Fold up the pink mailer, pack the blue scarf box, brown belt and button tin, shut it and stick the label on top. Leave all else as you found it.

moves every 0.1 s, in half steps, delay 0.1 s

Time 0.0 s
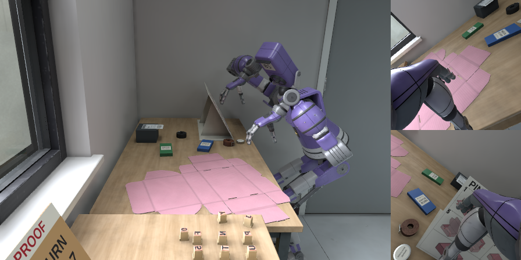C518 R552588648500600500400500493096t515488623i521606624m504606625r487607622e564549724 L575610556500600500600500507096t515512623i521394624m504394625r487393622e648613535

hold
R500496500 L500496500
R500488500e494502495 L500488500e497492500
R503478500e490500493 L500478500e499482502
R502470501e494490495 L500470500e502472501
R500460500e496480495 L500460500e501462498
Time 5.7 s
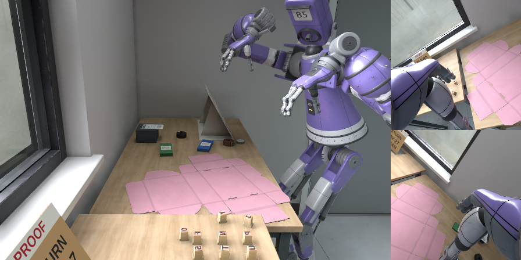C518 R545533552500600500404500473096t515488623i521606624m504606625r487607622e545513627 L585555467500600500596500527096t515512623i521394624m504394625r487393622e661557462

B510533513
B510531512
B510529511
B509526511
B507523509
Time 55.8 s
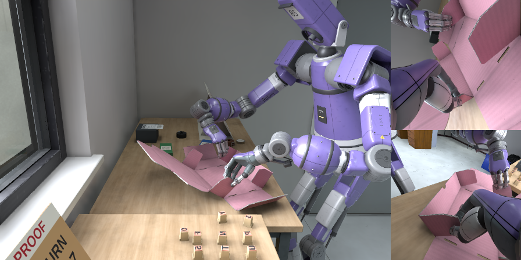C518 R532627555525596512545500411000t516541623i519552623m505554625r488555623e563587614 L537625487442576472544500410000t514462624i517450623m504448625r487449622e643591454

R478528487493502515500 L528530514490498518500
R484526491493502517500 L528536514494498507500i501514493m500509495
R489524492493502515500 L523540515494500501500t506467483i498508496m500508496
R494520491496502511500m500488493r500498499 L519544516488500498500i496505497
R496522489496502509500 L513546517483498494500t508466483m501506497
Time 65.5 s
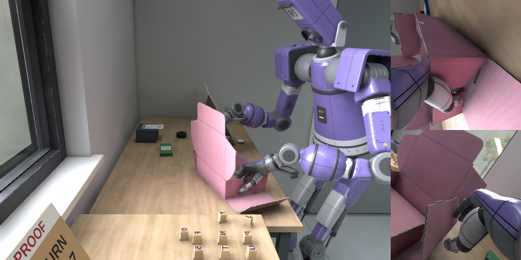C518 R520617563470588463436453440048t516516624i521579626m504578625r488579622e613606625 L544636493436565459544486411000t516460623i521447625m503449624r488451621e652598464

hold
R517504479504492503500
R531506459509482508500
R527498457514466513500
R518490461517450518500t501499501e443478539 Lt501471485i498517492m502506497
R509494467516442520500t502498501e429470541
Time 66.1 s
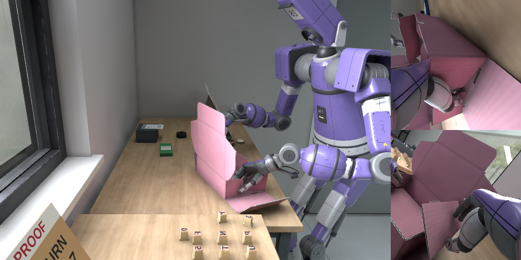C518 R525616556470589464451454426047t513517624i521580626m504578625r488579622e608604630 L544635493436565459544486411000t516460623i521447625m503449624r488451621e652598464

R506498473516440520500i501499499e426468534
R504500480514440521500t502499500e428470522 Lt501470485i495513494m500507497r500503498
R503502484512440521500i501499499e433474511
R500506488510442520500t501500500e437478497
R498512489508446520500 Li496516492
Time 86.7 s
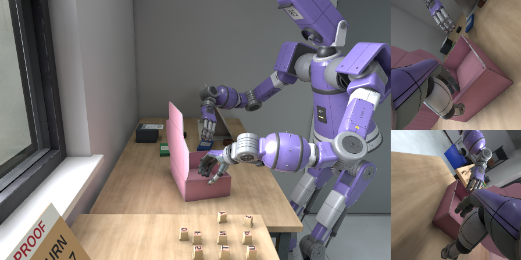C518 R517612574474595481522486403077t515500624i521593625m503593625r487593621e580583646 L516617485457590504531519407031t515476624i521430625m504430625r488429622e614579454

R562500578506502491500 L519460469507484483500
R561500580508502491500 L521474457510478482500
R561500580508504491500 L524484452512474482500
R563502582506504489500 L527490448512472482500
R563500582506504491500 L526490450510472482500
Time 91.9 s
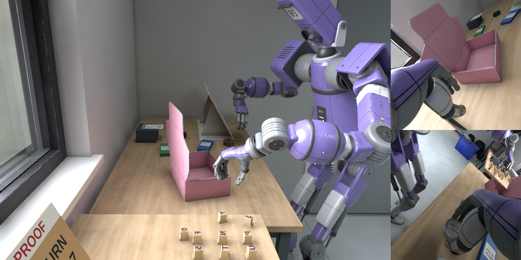C518 R563614629495600500512501401041t515517624i521573625m504573625r487567621e630570665 L531607459488599509577515438032t515477625i521430626m504430625r488429622e626570441

R459478420498496500500
R455490411500496500500t501513498
R452492407500494500500t501514498
R450492404498494500500
R452494407498496500500
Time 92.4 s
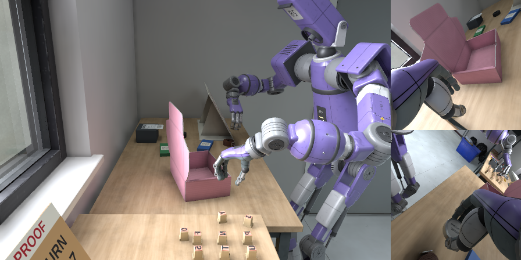C518 R551610606496600500517501401040t515518624i521573626m504573625r487567621e607566668 L531607459488599509577515438032t515477625i521430626m504430625r488429622e626570441

R455496411498496502500
R459496422498496502500e417492477
R460496427e434544454
R458498424498496502500e441570437
R456500414e434568423
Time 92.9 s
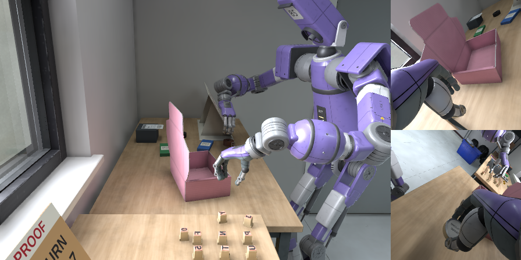C518 R539609584496600499520500402040t515518624i521573626m504573625r487567621e585569659 L531607459488599509577515438032t515477625i521430626m504430625r488429622e626570441

R452498405500496502500t501512498i500492498e428556412
R452500405500496500500t501514498i500491498
R448498402500494502500
R450500404i499491498
R450502404498496502500
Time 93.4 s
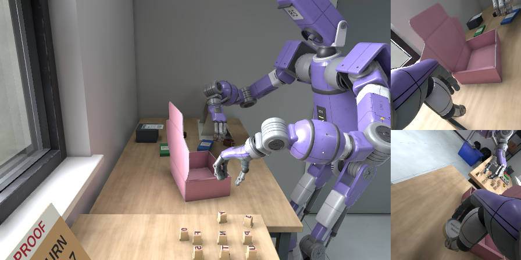C518 R525609556495600499525500403040t515517624i521573626m504573625r487567621e566580633 L531607459488599509577515438032t515477625i521430626m504430625r488429622e626570441

R452504407498496500500
R453506409500496500500
R457512420500498502500
R465524432498498502500
R473540450498498502500
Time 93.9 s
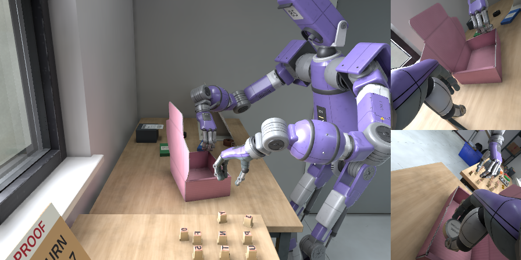C518 R514612535496600499528500404040t515517624i521573625m504573625r487567621e555580610 L531607459488599509577515438032t515477625i521430626m504430625r488429622e626570441

R482554468
R491566486
R497576495
R500572500t501512498i499492498
R502560500t502514498i499491498
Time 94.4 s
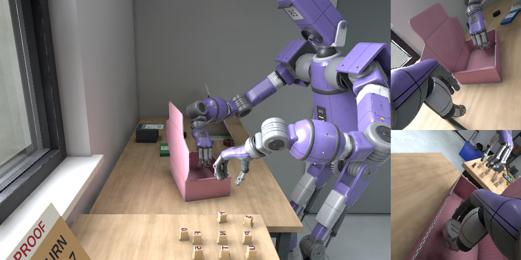C518 R512631531496600498528500404040t515517624i521573625m504573625r487567621e557584603 L531607459488599509577515438032t515477625i521430626m504430625r488429622e626570441

R500550500t501512498i500492499
R500538500t501507499i500495499m500497499
R500522502t500502500i500499500m500499500
Rt499500500i500501500m500501500r500501500
Rt499499500i500502500m500502500r500502500
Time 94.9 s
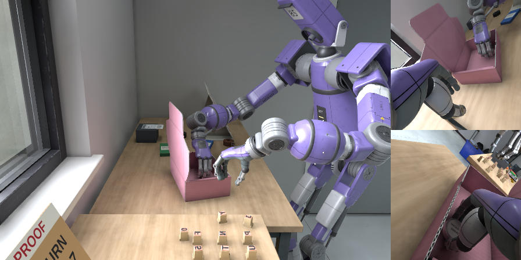C518 R512638531495600498528500404042t515516624i521573626m504573625r487567621e559586601 L531606459488599509577515438032t515477625i521430626m504430625r488429622e626570441

Rt500499500i500502500m500502500r500503500
Rt500498500i500503500m500503500r500503500
Rt500494500i500508500m500507500r500508500
Rt500489500i500514500m500510500r500513500
Rt500489500i500515500r500513500
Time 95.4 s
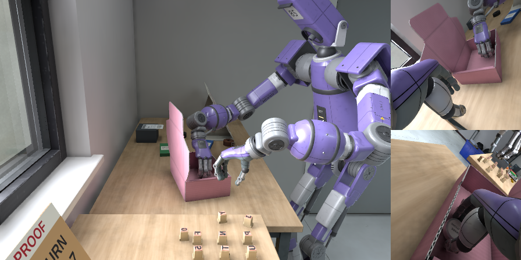C518 R512638531495600498528500404055t515510625i521580625m504581625r487576622e559586602 L531607459488599509577515438032t515477625i521430626m504430625r488429622e626570441

Rt500496500i500512500r500510500
Rt500501500i500507499
Rt500503500i500503499
Rt500503500i500501500
Rt501508500i500495501m500498500
Rt501514499i500490501m500497499
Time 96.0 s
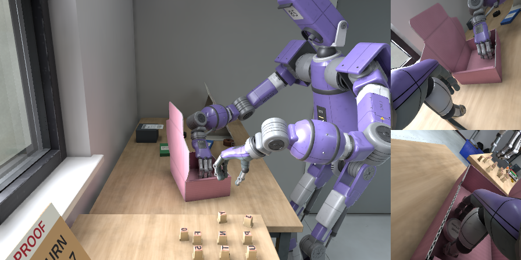C518 R512638531495600498528500404067t515507624i521592625m504585625r487586622e559586602 L531607459488599509577515438032t515477625i521430626m504430625r488429622e626570441

Rt501515499i500490500m500496499
Rt500496500i500498500m500502500
hold
hold
Rt499494500i500502500
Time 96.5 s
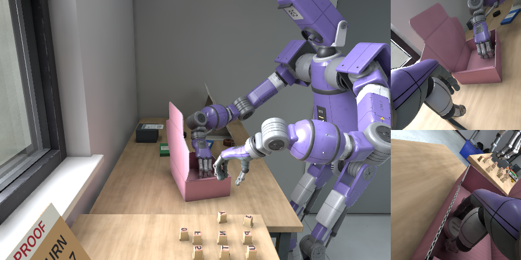C518 R512638531495600498528500404061t515509624i521585626m504585625r487586622e559586602 L531607459488599509577515438032t515477625i521430626m504430625r488429622e626570441

Rt500498500
hold
Rt500501500
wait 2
R500460498
R500418500
R499402504
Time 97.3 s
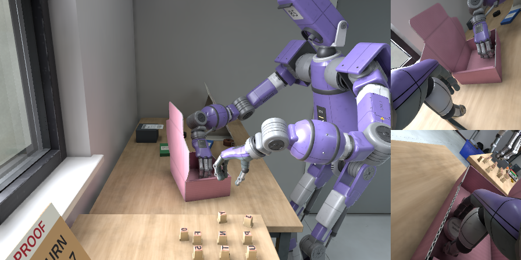C518 R512632531495600498528500404063t515508624i521586626m504585625r487586622e558584603 L531607459488599509577515438032t515477625i521430626m504430625r488429622e626570441

R502412509t500497500i500503500m500503500r500504500
R506422522500504500500t500491500i500508500m500509500r500509500
R511436537500508500500t500488500i500511500m500512500r500512500
R515458556502512502500
R518472573502514502500
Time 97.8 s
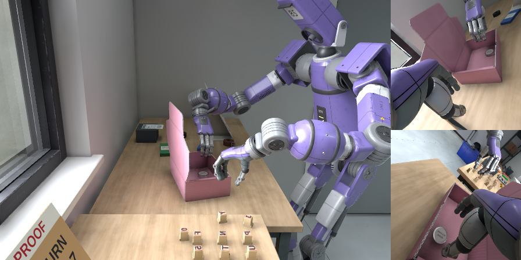C518 R513611537494600499524500403082t515498625i521595626m504595625r487596622e557580613 L531607459488599509577515438032t515477625i521430626m504430625r488429622e626570441

R523488588502516502500
R525498597499518504500
R526502601499520504500
R526502601501520504500
R526502603501520504500
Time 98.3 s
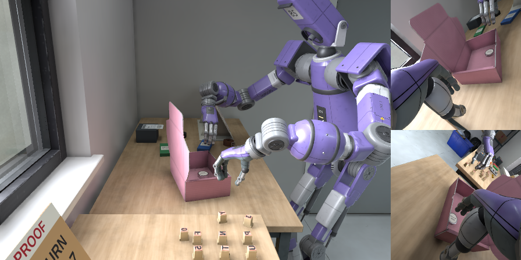C518 R520609562490599500507501400087t515496624i521598626m504598625r487598622e570579640 L531607459488599509577515438032t515477625i521430626m504430625r488429622e626570441

R526502601502520502500
R526502601502520502500
R527502599501520504500
R528504591501520504500e578452567
R532508584502522502500e585478546
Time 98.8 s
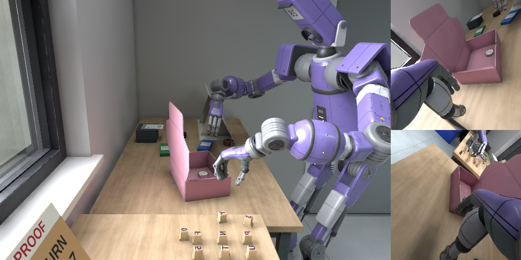C518 R527609590485599503488501401087t515496624i521598626m504598625r487598622e590567663 L531607459488599509577515438032t515477625i521430626m504430625r488429622e626570441

R533514578502526502500e593502527
R534518574502530502500
R537522569502534502500
R541526561502536502500
R544528556502536502500
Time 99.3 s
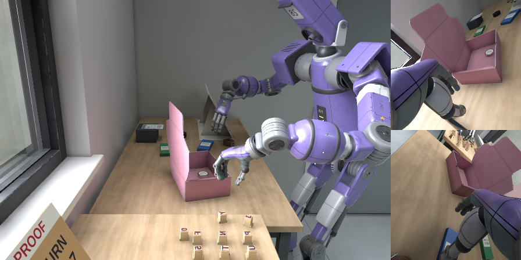C518 R536613609484598507462501408087t515496624i521598626m504598625r487598622e616571665 L531607459488599509577515438032t515477625i521430626m504430625r488429622e626570441

R544528556502538502500
R543528551502536502500
R539534549502534502500
R528546534502524500500
R515558517502514500500
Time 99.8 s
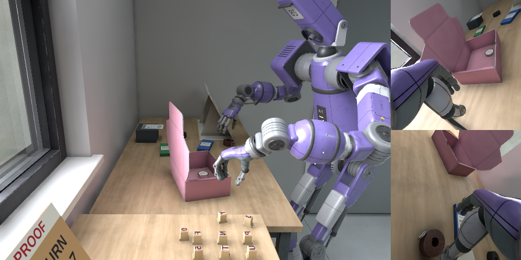C518 R547621624485598513434500425087t515496624i521598626m504598625r487598622e639577658 L531607459488599509577515438032t515477625i521430626m504430625r488429622e626570441

R505544505
hold
R500502500
hold
R500502500
R502518500
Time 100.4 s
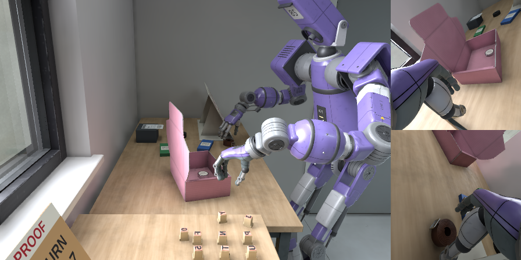C518 R548628625485598514431500427087t515496624i521598626m504598625r487598622e641578656 L531607459488599509577515438032t515477625i521430626m504430625r488429622e626570441

R502534500
R500540500500502500500
R500538500
R500522500500500500500
R500508500
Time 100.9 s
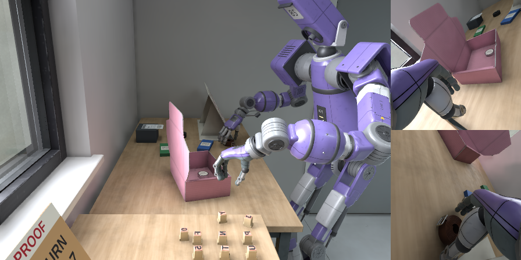C518 R549637625485598514431500428087t515496624i521598626m504598625r487598622e641581654 L531607459488599509577515438032t515477625i521430626m504430625r488429622e626570441

hold
R500500500t500502500i500498500m500498500r500498500
Rt500507500i500493500m500492500r500492500
Rt500512500i500489500m500488500r500488500
Rt500511500i500489500m500488500r500488500
Rt500511500i500489500m500488500r500488500
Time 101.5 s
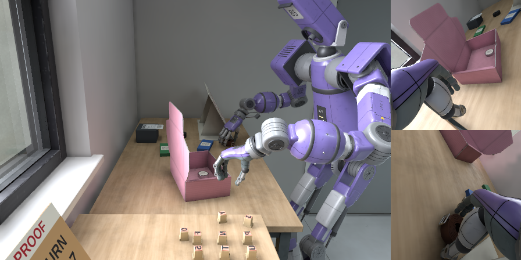C518 R548637625485598514431500428070t515504625i521589626m504589625r487589622e641581654 L531607459488599509577515438032t515477625i521430626m504430625r488429622e626570441

Rt500511500i500489500m500488500r500489500
Rt500510500i500495500m500495500r500495500
Rt500498500i500499500m501500500r500496500
Rt500504500i500498500m501499500r500497500
Rt500509499i500494499m500496499
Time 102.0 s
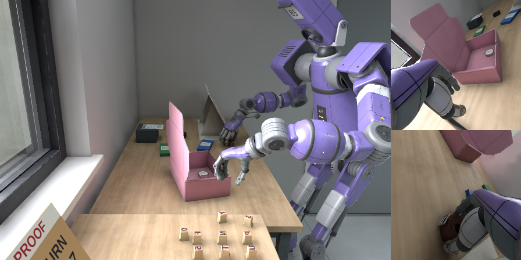C518 R548637625485598514431500428055t515511625i521581626m504581626r487578622e641581654 L531607459488599509577515438032t515477625i521430626m504430625r488429622e626570441

Rt501515498i500492499m500495499
hold
Rt501515498i499491499m500493499r500497500
hold
hold
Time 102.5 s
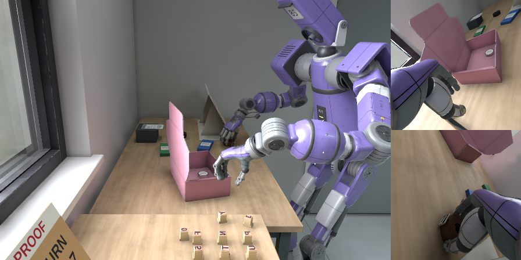C518 R548637625485598514431500428051t516513624i521579625m504579625r487573622e641581654 L531607459488599509577515438032t515477625i521430626m504430625r488429622e626570441

Ri500491499
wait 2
R500482500
R500460500e503494505
R500436500
R500420498
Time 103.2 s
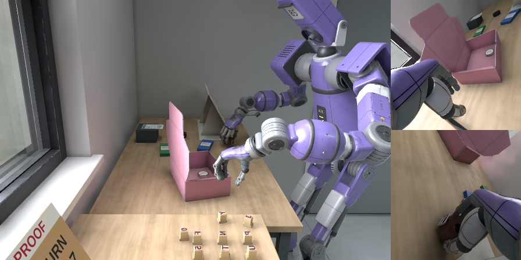C518 R548631625485598514431500428051t516513624i521579625m503579625r487573622e641579656 L531607459488599509577515438032t515477625i521430626m504430625r488429622e626570441

R496416491500498500500
R489424482500494500500
R479440463500486500500
R468456445500480500500
R460474425500474500500
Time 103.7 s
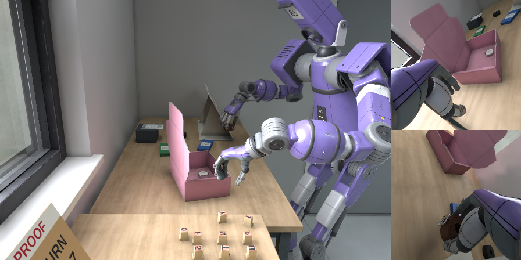C518 R545612619484598513437500423051t516513624i521579625m503579625r487573622e631574662 L531607459488599509577515438032t515477625i521430626m504430625r488429622e626570441

R455488411498470500500
R451494408498470500500
R452494407500470500500e375480503
R453492411500470500500e382482490
R454492415498470500500e393494474
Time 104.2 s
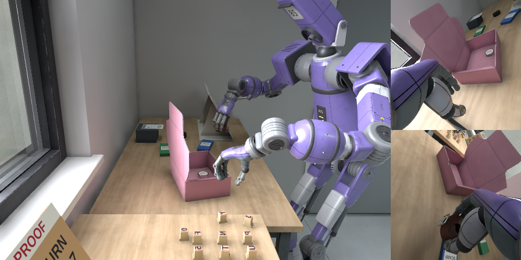C518 R532609593482598509462501407051t516513624i521579625m503579625r487573622e599570664 L531607459488599509577515438032t515477625i521430626m504430625r488429622e626570441

R452494415498472502500e406518452
R451498410498472502500t499515498e414542432
R448498404498470502500e415550414
R448498404498470500500
R452496407498472500500r500498499
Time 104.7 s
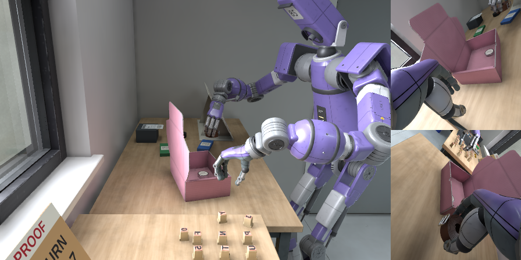C518 R520608571480598503485501401051t515513624i521579625m503579625r487573622e574578645 L531607459488599509577515438032t515477625i521430626m504430625r488429622e626570441

R452498407500474502500
R450500406500474502500
R449502408498474502500
R449502408498476502500
R451504410500476502500
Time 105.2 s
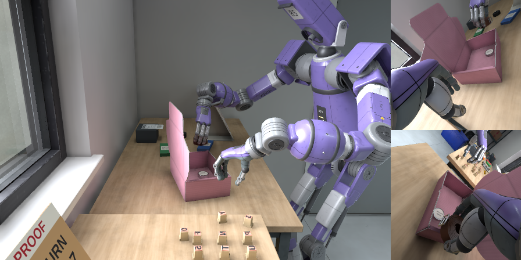C518 R506608546480598498510500401051t515512624i521579625m503579625r487573621e558579619 L531607459488599509577515438032t515477625i521430626m504430625r488429622e626570441

R455510419500478502500
R463522433500484500500
R471536451500488500500
R482550468500492502500
R491564484498496502500
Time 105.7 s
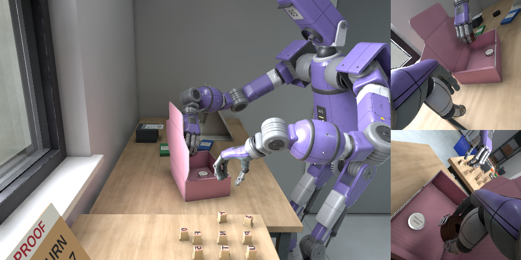C518 R496616527481598495528500404051t515512624i521579625m503579625r487573621e551575598 L531607459488599509577515438032t515477625i521430626m504430625r488429622e626570441

R497572495
R498570500
R500562500
R500552500
R500542500t501513499i499493499m501494499r500499500
